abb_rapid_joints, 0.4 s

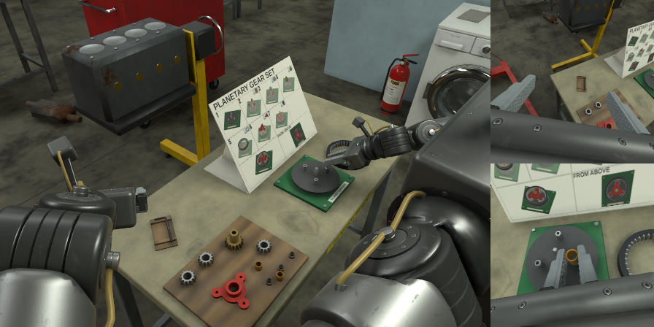R joints 4 59 -40 125 -4 -45 -119, 475 -312 86, 76 19 -62, 24 -97 0, 18. L joints 51 87 -29 132 -54 -3 -77, 490 382 403, 72 -40 -56, -53 -84 -8, 110. Torso joints 824. Base. Camera 45 527 821, 53 -56 -64, -72 -69 1
T_ROB_R: MoveAbsJ [3.7,58.7,-40.0,124.6,-4.1,-45.3,-119.3], vmax, fine, tool0;
T_ROB_R: g_MoveTo 17.5;
T_ROB_L: MoveAbsJ [50.8,86.9,-28.5,132.3,-54.5,-3.1,-77.4], vmax, fine, tool0;
T_ROB_L: g_MoveTo 110.0;
Set_torso [823.6];
Set_base [0.0,0.0,0.0];

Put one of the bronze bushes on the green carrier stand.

T_ROB_R: MoveAbsJ [3.0,57.7,-40.2,123.5,-2.6,-44.9,-120.9], vmax, fine, tool0;
T_ROB_R: g_MoveTo 0.0;
T_ROB_L: MoveAbsJ [50.9,86.8,-28.5,132.3,-54.6,-3.1,-77.3], vmax, fine, tool0;
Set_base [0.1,0.0,0.0];
